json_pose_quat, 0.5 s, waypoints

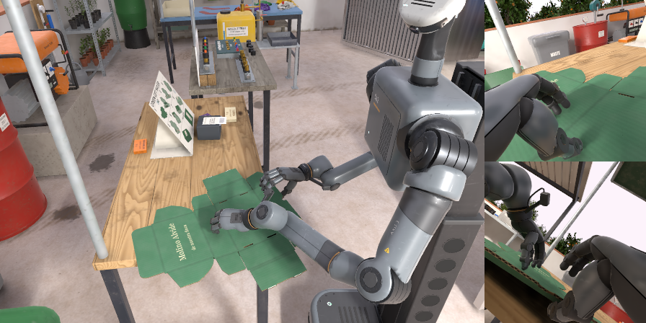R 409 -142 860, 70 32 -63, 58 26 77, 53, tips 17 10 123, 27 80 125, 6 80 124, -16 80 121. L 555 -17 830, 17 -48 -86, -98 2 -20, 51, tips 18 -14 124, 27 -81 124, 6 -81 125, -16 -81 121. Base. Camera 451 849 1655, 5 -83 -55, -100 -4 -3
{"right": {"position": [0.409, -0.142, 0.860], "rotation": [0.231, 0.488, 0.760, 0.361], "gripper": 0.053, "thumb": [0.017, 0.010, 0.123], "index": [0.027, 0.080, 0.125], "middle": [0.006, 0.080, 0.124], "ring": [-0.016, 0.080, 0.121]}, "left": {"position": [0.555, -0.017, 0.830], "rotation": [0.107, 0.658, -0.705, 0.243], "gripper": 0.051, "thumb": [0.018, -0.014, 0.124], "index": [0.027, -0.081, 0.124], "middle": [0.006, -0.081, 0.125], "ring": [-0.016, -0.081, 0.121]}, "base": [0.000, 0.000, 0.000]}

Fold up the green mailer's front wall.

{"right": {"position": [0.448, -0.120, 0.890], "rotation": [0.214, 0.500, 0.769, 0.336], "gripper": 0.041, "thumb": [0.018, 0.019, 0.123], "index": [0.026, 0.080, 0.125], "middle": [0.006, 0.079, 0.125], "ring": [-0.016, 0.081, 0.121]}, "left": {"position": [0.556, -0.017, 0.819], "rotation": [0.102, 0.659, -0.704, 0.244], "gripper": 0.057, "thumb": [0.012, -0.008, 0.123]}}
